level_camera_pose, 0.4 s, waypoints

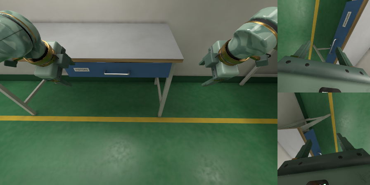R 257 280 353, -2 89 46, -1 46 -89, 80. L -271 280 351, -1 88 48, 0 -48 88, 80. Base. Head 0 48. Camera 516, 0 74 67, 100 0 0
R564570338498589546499546411080 L432570338499588548500452588080 B500500500 E500500

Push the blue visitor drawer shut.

done
